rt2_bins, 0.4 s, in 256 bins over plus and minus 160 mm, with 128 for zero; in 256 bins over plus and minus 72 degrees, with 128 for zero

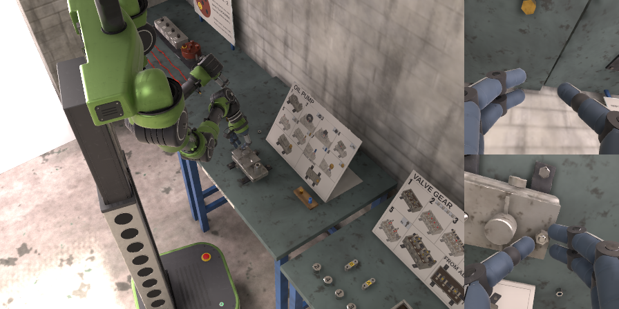R 398 192 937, -1 1 -100, -57 82 1, 13, tips 0 -16 145, 12 15 147, -12 15 147. L 400 447 1082, 39 27 -88, -44 89 8, 32, tips 0 25 145, 12 -24 147, -12 -24 147. Base. Camera 35 -1225 2517, 15 65 -75, 95 -30 -8

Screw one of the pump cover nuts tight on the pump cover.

0 128 129 122 128 128 211 227 128 128 128 128 128 128 128 128 128 128 127 128 128 128 128 190 128 128 128 128 128 128 128 128 128 128 128 128
